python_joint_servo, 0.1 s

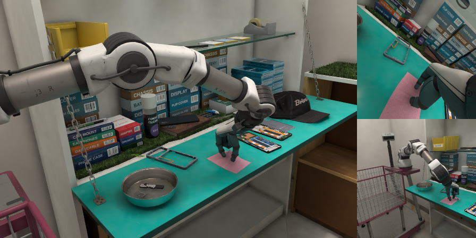R joints 110 73 7 47 32 71 -122, 151 -832 15, 0 -7 -100, 100 -3 0, 12, tips 15 27 124, 16 65 125, 6 43 72, -10 40 64. Camera -432 -179 489, 73 -58 -37, -63 -77 -5
arm.servo_j([1.926, 1.273, 0.114, 0.821, 0.565, 1.241, -2.125])
arm.gripper.move(0.012)
arm.move_thumb(0.015, 0.027, 0.124)
arm.move_index(0.016, 0.065, 0.125)
arm.move_middle(0.006, 0.043, 0.072)
arm.move_ring(-0.010, 0.040, 0.064)

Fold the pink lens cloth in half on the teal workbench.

arm.servo_j([1.927, 1.277, 0.115, 0.822, 0.565, 1.240, -2.127])
arm.gripper.move(0.009)
arm.move_thumb(0.016, 0.030, 0.123)
arm.move_index(0.016, 0.064, 0.125)
arm.move_middle(0.006, 0.043, 0.069)
arm.move_ring(-0.010, 0.041, 0.061)
